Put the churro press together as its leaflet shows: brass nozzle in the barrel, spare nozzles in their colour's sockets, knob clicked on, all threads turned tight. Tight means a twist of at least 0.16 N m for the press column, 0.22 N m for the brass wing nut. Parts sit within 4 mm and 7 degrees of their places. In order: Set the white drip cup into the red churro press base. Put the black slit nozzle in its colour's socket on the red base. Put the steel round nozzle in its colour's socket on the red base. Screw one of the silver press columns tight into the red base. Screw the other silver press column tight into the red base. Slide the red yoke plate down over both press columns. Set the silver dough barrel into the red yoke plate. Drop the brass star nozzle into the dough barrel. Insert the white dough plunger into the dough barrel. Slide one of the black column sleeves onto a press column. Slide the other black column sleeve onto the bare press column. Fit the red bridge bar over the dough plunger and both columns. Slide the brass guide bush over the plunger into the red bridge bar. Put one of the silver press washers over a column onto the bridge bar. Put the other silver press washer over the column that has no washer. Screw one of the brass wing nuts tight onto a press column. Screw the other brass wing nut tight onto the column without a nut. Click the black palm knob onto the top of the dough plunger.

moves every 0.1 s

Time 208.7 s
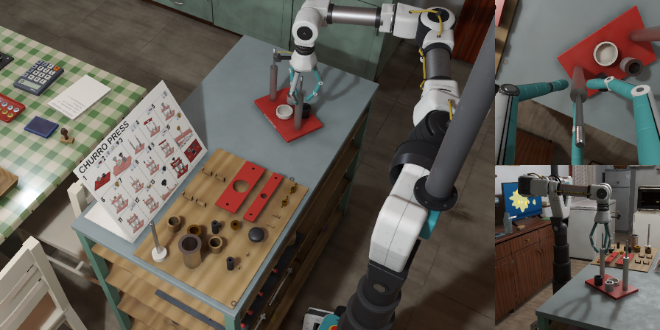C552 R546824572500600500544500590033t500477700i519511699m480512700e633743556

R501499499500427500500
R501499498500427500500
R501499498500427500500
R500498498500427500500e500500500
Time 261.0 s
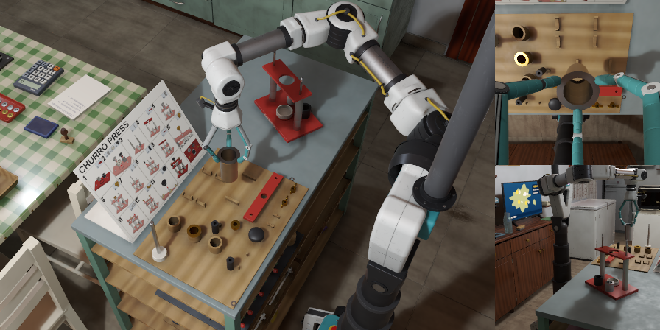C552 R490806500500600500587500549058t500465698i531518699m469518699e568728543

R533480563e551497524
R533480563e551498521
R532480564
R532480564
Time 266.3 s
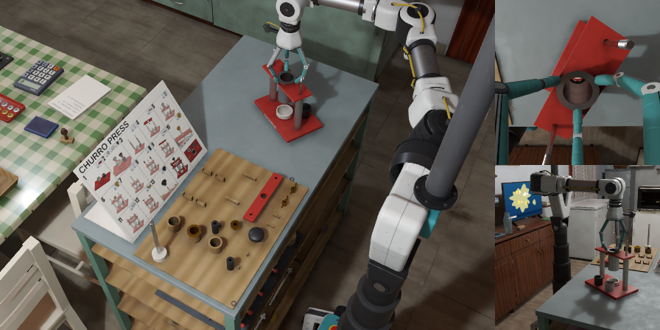C552 R535817590500600500587500549058t500465699i531518699m470518699e618740557

R500500498t500514497i481489495m519489495
Rt500505499i493496499m507496499
Rt500499500i501500500m499500500
Rt500499500m499501500
Rt500499500i501501500m498501500
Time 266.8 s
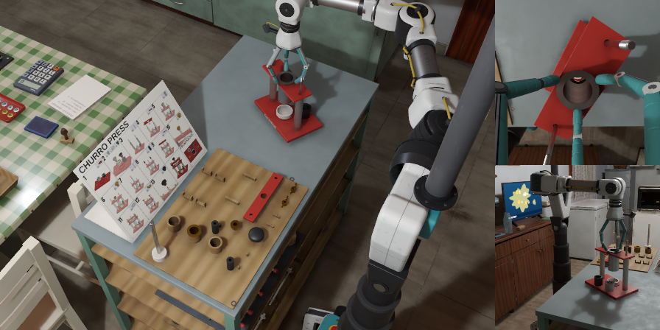C552 R535817590500600500587500549062t500463699i533519699m468519699e618740557

R501500499t500498500i502501500m498501500
Rt500495500i505503500m495503500
Ri506503501m494503501
Ri505503501m494503501
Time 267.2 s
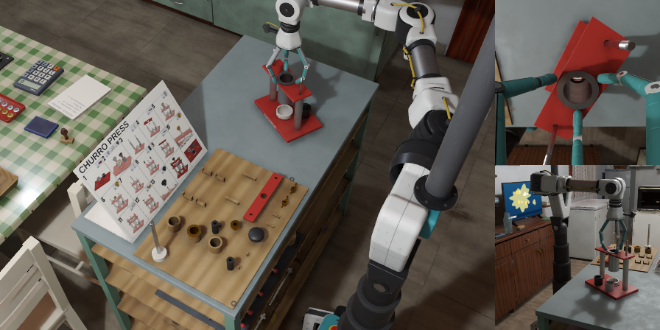C552 R535817590500600500587500549071t500458699i536521699m464521699e618740557

Rt500499501i504503501m495502501
R501499499i504502501m496502501
R501492499m496502501
R501482498t500503500i499499500m501499500
R499468496t500505500i495497500m504498500
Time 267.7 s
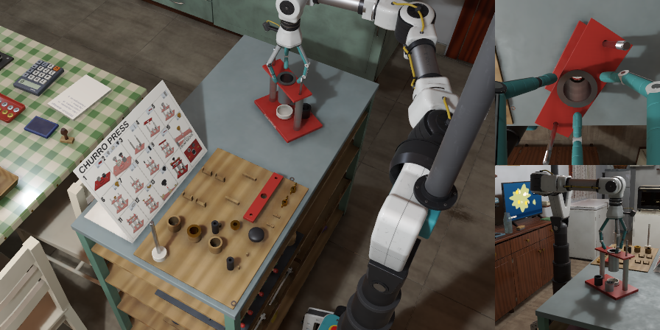C552 R535815591500600500587500549073t500459700i538522700m462522700e618740557

R497458492t500505500
R487456480t500505500i495497500m505498500
R476461467i495497500m505497500e482483498
R465477454i498499499m501499499
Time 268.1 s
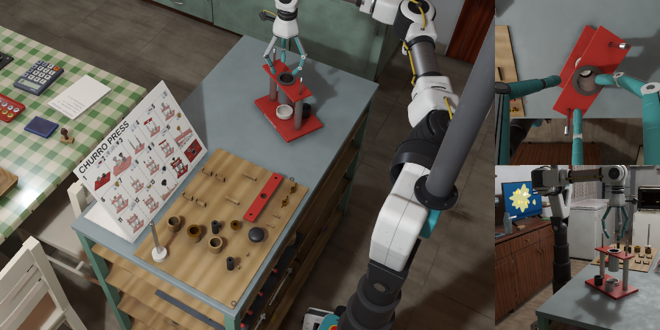C552 R530802584500600500587500549059t500465700i531518700m468519700e616736557

R459493447t500506498i493496498m507496498
R458508443t500500499i499500500m502499500
R458515443t500498501
R457518443t500497501m498501501
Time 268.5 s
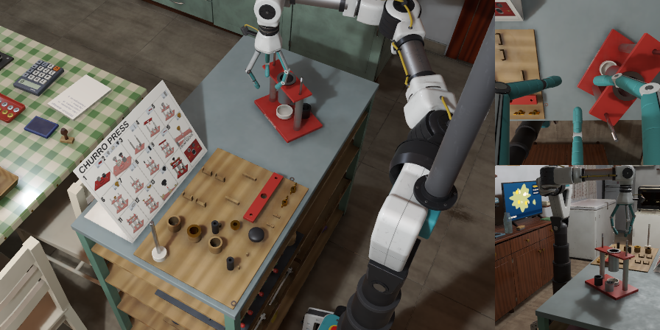C552 R516804567500600501587499549056t500465700i530517700m470517699e606733556

R457519443e461500494
R458519442e461502493
R460519442e459501491
R461519441
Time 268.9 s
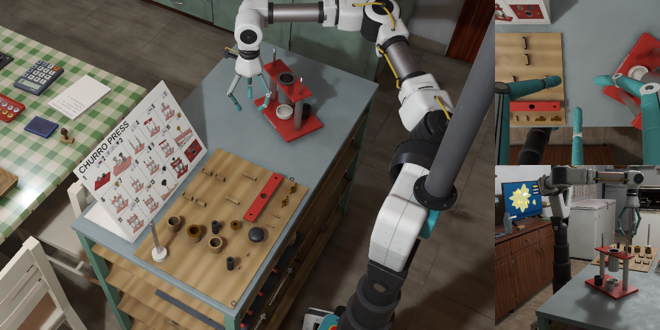C552 R502811549501600500587499549057t500465699i530518700m470518700e593733554

R462519440
R464519439
R465519438
R467519437
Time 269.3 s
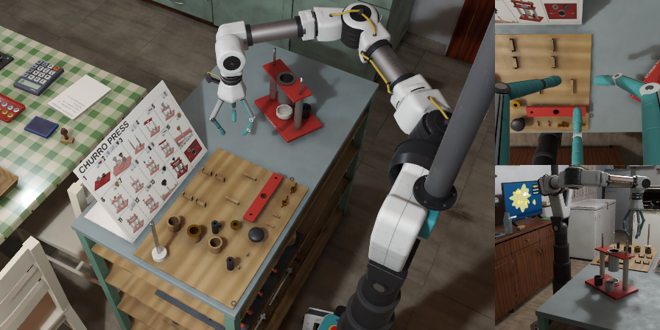C552 R490817530501600500587499549057t500465699i530518700m470518700e578735549

R468519436
R470519436
R471519435e458507475
R473519434
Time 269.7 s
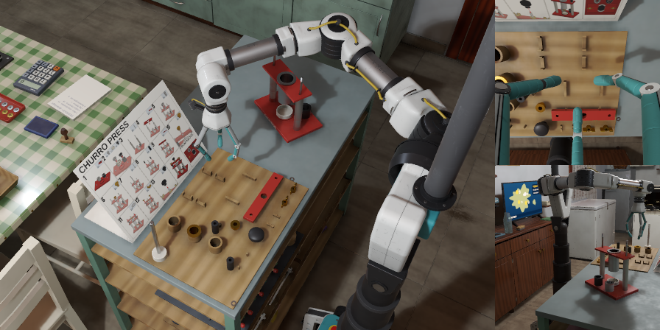C552 R480824510500600500587499549057t500465699i530518700m470518700e563737542

R474519433
R476519433
R476519434
R476519433
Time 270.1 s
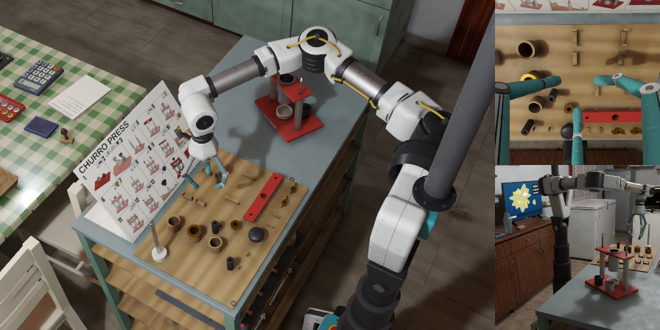C552 R471830488501600500587499549057t500465699i530518700m470518700e549740531

R476519434
R477521436
R479523442
R485526456
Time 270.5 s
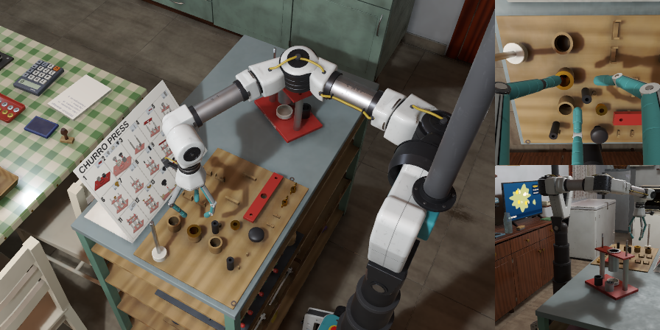C552 R463838468501600500587499549057t500465699i530518700m470518700e537745518

R491527472
R496520487
R499511495
hold
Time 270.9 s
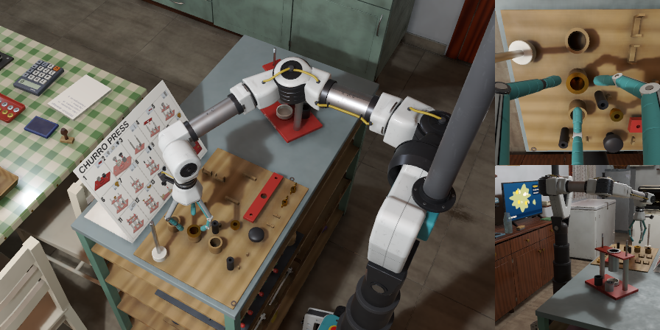C552 R462844464500600500587500549057t500465699i530518700m470518700e533750512

hold
hold
R501506498
R501512498
R502520498
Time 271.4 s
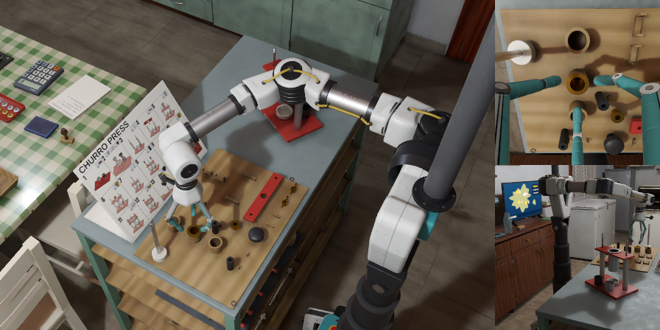C552 R462846464500600500587500549057t500465699i530518700m470518700e533751512

R501523498
R501522498e498511496
R500517498
R501510498
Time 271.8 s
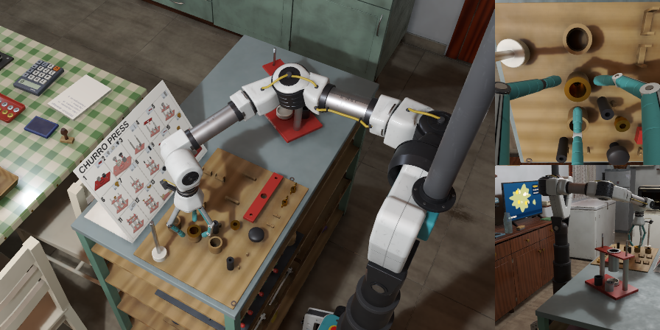C552 R462853463500600500587500549057t500465699i530518700m470518700e532754511

hold
hold
Rt500503500i498498500m502498500
Rt500505500i496497500m504497500
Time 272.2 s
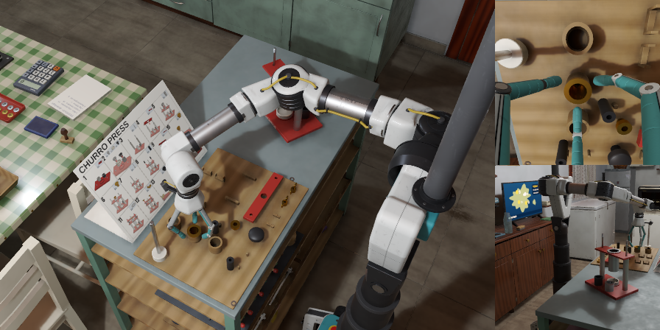C552 R462854463500600500587500549053t500467699i529517700m471517700e532755511

Rt500505500i496497500m504497500
Rt500505500i495498500m505498500
Rt500505500i495498500m505498500
Rt500505500i495498500m505498500
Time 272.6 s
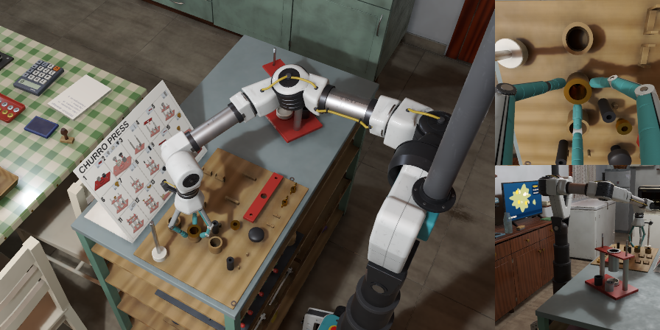C552 R462854463500600500587500549041t500474700i523514700m477514700e532755511

Rt500501500i500499500m504497500
Rt500504499i495496498m505497498
Rt500510497i486492496m512493496
Rt500515496i480489494m518490494
Ri481489494
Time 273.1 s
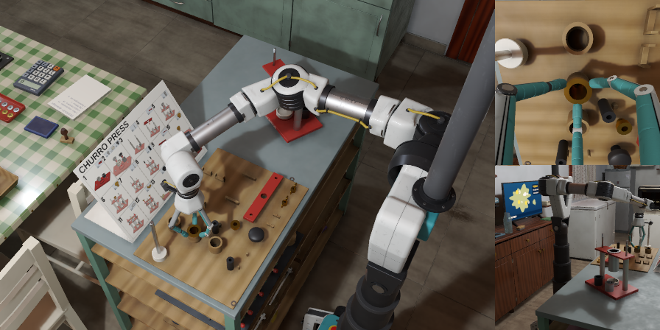C552 R462854463500600500587500549038t500475699i522514699m479512699e532755511

hold
R500499499t500511497i485489495m513493496
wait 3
R501491499
R501481499
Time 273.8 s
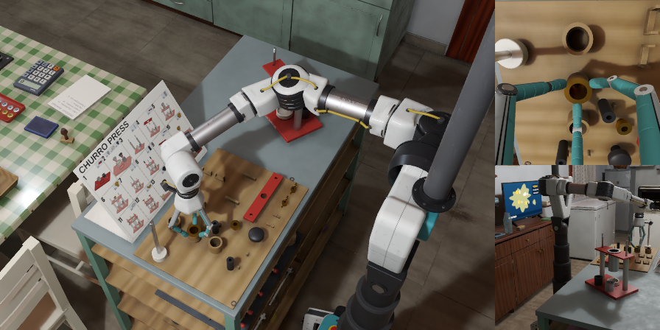C552 R462854463500600500587500549037t500475699i523514699m479512699e532755511

R501470500
R502465504
R507465517m514494496
R514467532
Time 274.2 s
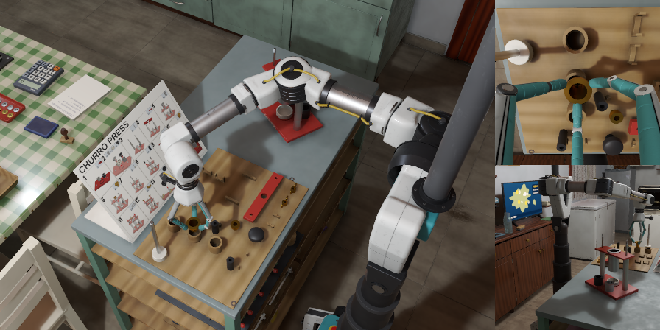C552 R463845465500600500587500549037t500475699i523514699m479512699e534749514

R519471548
R524476558
R525479562
R526480563
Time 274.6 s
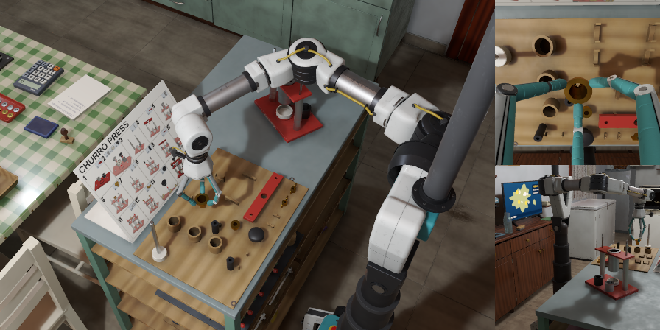C552 R469836482500600500587500549038t500475699i523513699m479513699e544744527

R525480563
R526480563i483489495m514491496e541489534
R526480562t500512497i482489494m514491495e541490531
R527480562e542491529
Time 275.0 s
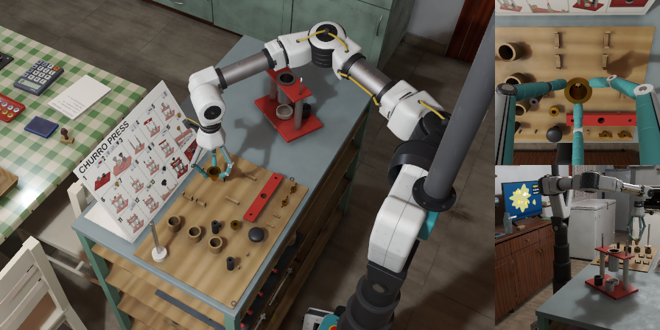C552 R478830503500600500587500549037t500475699i523513699m479513699e558740539

R529480561m515490495e543493527
R531481561t500513497i481490494e544493525
R532480560t500513496
R533480559t500514496i480489493m516490494
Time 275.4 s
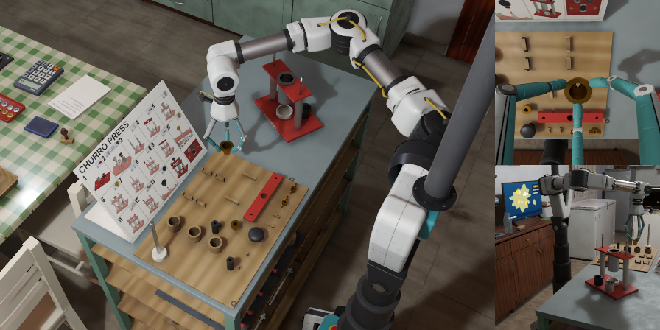C552 R487824524500600500587500549037t500475699i522514699m479512699e573737547

R535480558i481487493m517491494
R536479558t500510498i484488495m514493496
R538480557i485488495m513493496
R539480556
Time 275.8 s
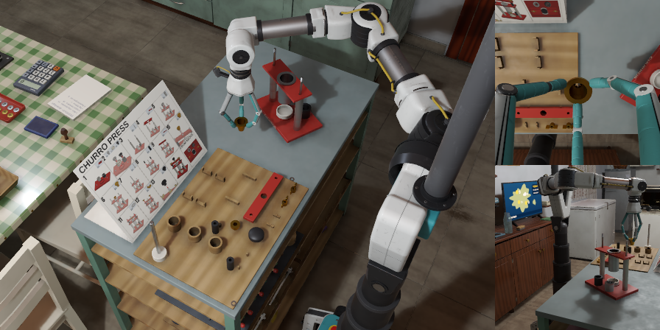C552 R499818543500600500587500549037t500475699i523513699m479512699e588736553

R540480555i484490495e544497510
R542480554e542496508
R543480553
R544480552501500499500
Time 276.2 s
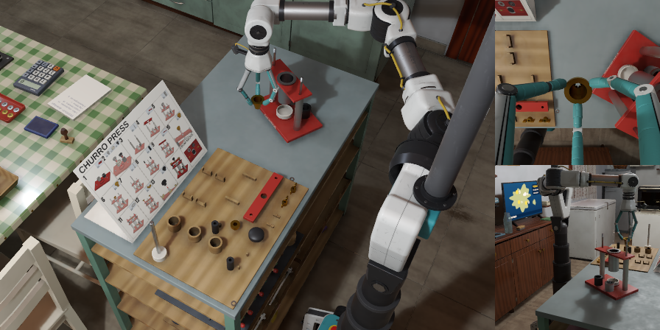C552 R512812561500600500587500549038t500475699i523513699m479512699e602735556

R543480552
R543480552
R542481551501500500500
R540484548
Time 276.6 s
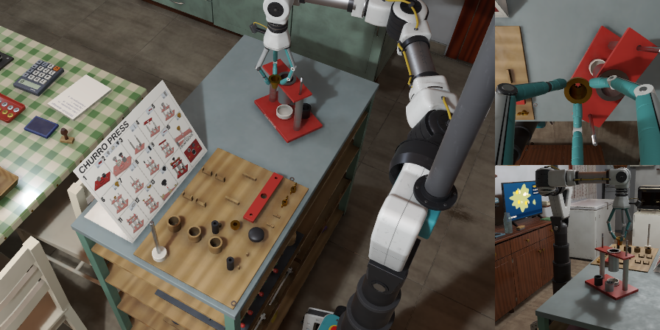C552 R526806579500600500587500550038t500475699i523513699m479512699e613735557

R532495537
R522506525
R512510513
hold
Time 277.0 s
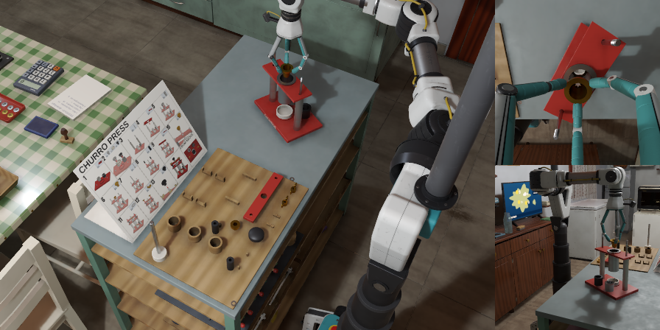C552 R535807590500600500587500550038t500475699i523513699m479512699e619737557

hold
Rt501511497m512494497
hold
hold
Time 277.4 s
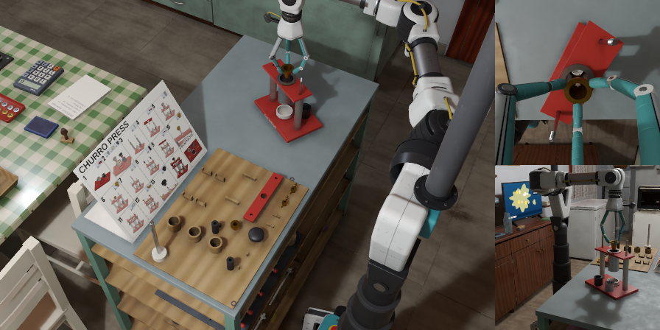C552 R536807590500600501587500549038t500475699i523513699m479513699e619737557

R500505498
R500511498t501511497i483489494m513492496
R500518498e500503500
R500520498500500501500
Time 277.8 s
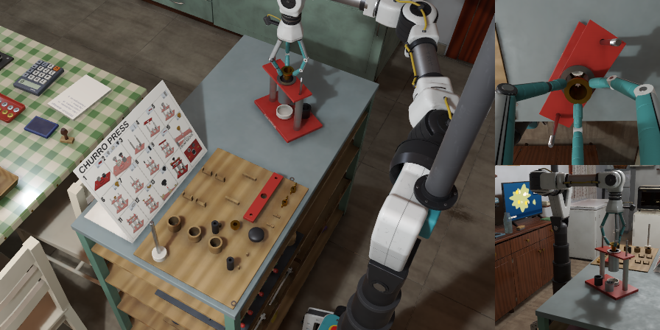C552 R535811590500600501587499550037t500475699i523513699m479513699e619738557

R500517498t501512497i482489494m514491495
R500512498
R500507498t501513496m515491495
Rt501513496i481489494m516490495
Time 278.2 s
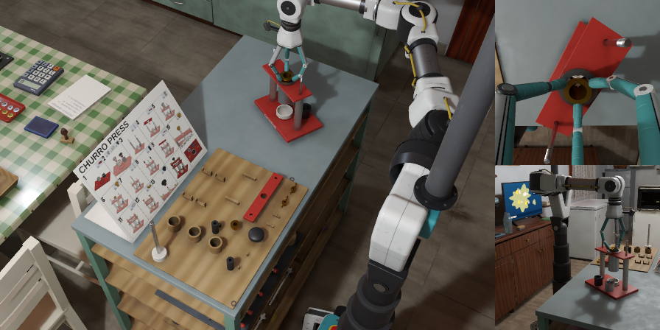C552 R535816590499600501587500550037t500475699i522513699m479513699e619739557

Rt501513496
Rt501514496i480488493m517489494
Rt501514496i479488493m518488494
Rt501515496
Rt500507498i489494497m509494497
Rt500499500i500499500m500500501
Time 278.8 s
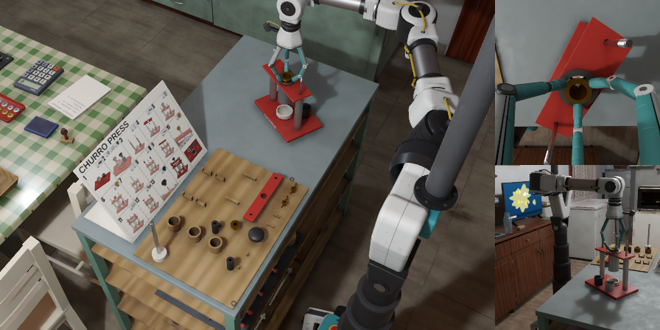C552 R535816590499600501587500550038t500475699i523513699m479513699e619739557

Ri501500500m499501500
R501499498t500499500i501501500m498501500
Rt500499500i501501500m498501500
Rt500498500i501501500m497502500
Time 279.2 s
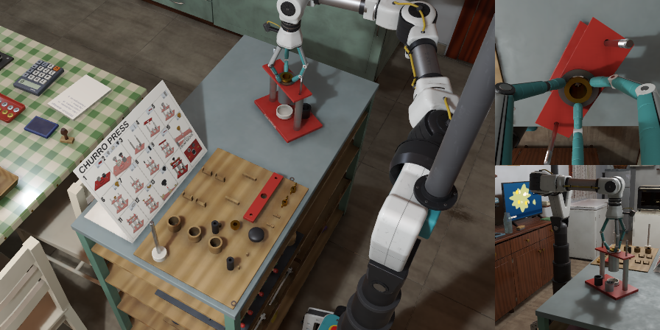C552 R535816590499600501587500550042t500473699i525514700m478514699e619739557

Rt500495500i503503500m493503500
Ri504503500m493503501
Ri504503500m494502501
Rt500499501i502501500m495502501
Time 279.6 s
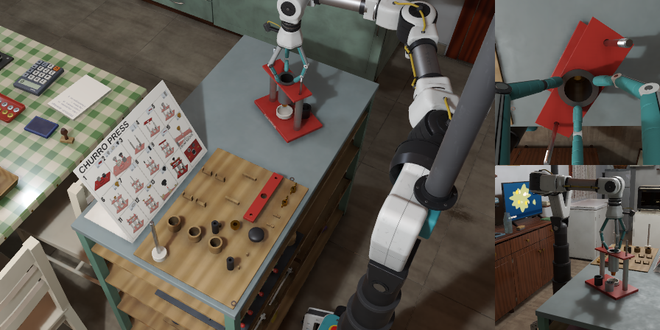C552 R535816590499600501587500550054t500468699i529517699m471517700e619739557

Ri500499500m496501500
Ri499499500m501499500
Rm503499500
hold
hold
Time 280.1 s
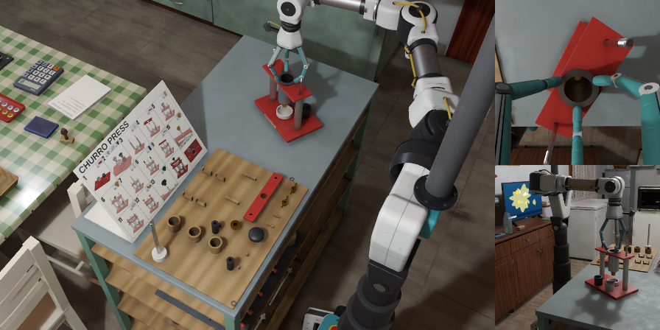C552 R535816590499600501587500550053t500467700i529516700m471517700e619739557

R500489497t500504500i497499500m503498500
R498479495t500509500i493496500m507496500
R494465488t500511500i490494500m510494500
R488458479t500505499i494497499m506496499
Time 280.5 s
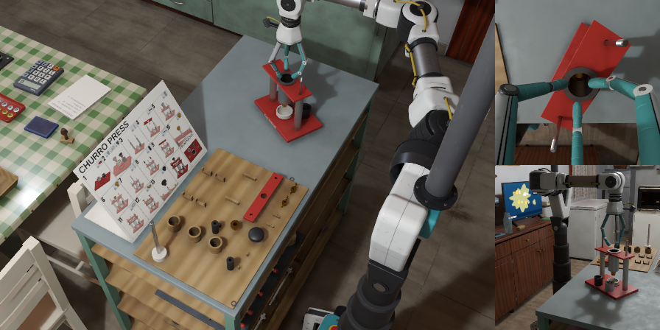C552 R534810588499600501587500550033t500478700i521512699m480512700e619738557

R478460465t500502500i499500500m501499500
R470469453t500501500i499499500m502499500
R463482444t500508498i491495498m510495497
R461492439t500501500i499499500m502499500e470492498
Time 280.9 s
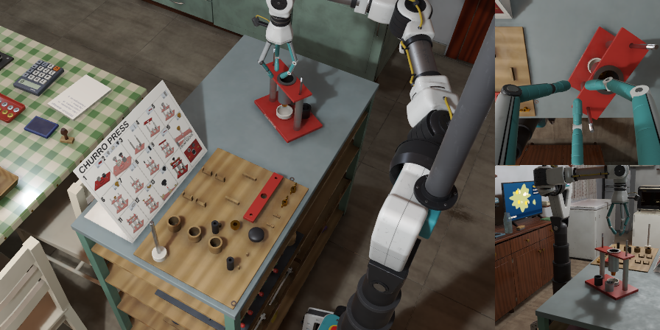C552 R524800574499600501587500550020t500483698i515509698m486508698e614734556

R460498438i501500501e467493497
R460500437499500500500e465491495
R460501437
R460501437
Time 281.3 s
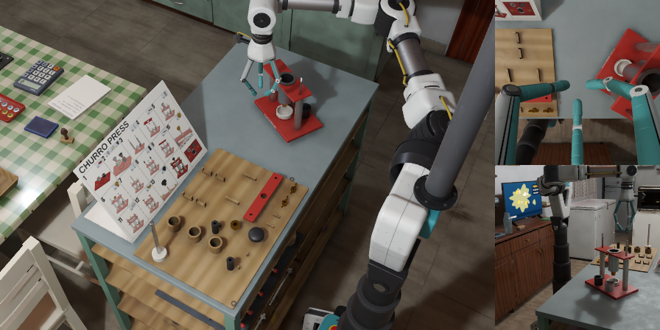C552 R511801554500600501587500550028t500480700i518510700m483510699e602730555

R460502438
R460502438
R460502437
R460502437
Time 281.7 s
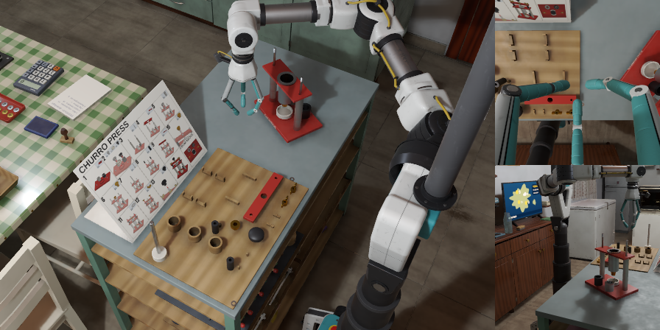C552 R497802535500600500587500550028t500480700i518510700m483510699e587729551

R460502437e452495480
R460502438
R460502438
R460502438
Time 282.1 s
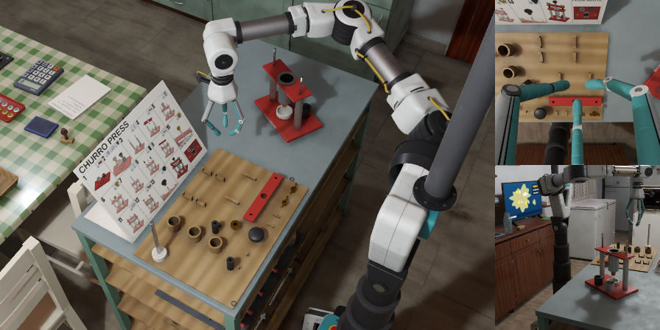C552 R484803515500600500587500550028t500480700i518510700m483510699e570727544

R460502438
R460501437
R460501437
R460501437
